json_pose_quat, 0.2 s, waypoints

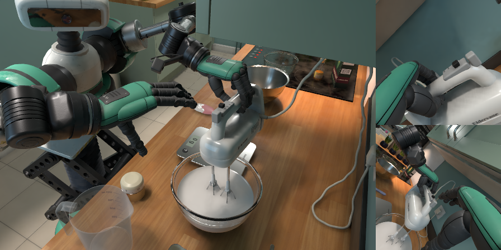R 461 -283 322, 43 40 -81, 42 70 57, 96, tips 15 -13 123, 21 106 124, 4 106 125, -13 107 122, -28 104 102. L 578 -112 273, 50 -11 -86, -83 23 -51, 0, tips 15 -41 121, 21 -53 122, 6 -48 122, -10 -43 55, -22 -42 51. Base. Camera 631 -658 632, -25 76 -61, 95 31 0
{"right": {"position": [0.461, -0.283, 0.322], "rotation": [0.154, 0.277, 0.910, 0.267], "gripper": 0.096, "thumb": [0.015, -0.013, 0.123], "index": [0.021, 0.106, 0.124], "middle": [0.004, 0.106, 0.125], "ring": [-0.013, 0.107, 0.122], "little": [-0.028, 0.104, 0.102]}, "left": {"position": [0.578, -0.112, 0.273], "rotation": [0.173, -0.586, 0.765, -0.202], "gripper": 0.000, "thumb": [0.015, -0.041, 0.121], "index": [0.021, -0.053, 0.122], "middle": [0.006, -0.048, 0.122], "ring": [-0.010, -0.043, 0.055], "little": [-0.022, -0.042, 0.051]}, "base": [0.000, 0.000, 0.000]}

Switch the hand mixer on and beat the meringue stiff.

{"right": {"position": [0.459, -0.282, 0.322], "rotation": [0.155, 0.277, 0.910, 0.267], "index": [0.021, 0.105, 0.125], "little": [-0.028, 0.104, 0.103]}, "left": {"position": [0.571, -0.091, 0.278], "rotation": [0.171, -0.586, 0.765, -0.204], "thumb": [0.021, -0.074, 0.101], "index": [0.020, -0.034, 0.112], "middle": [0.004, -0.037, 0.115], "ring": [-0.010, -0.043, 0.056], "little": [-0.021, -0.041, 0.052]}}
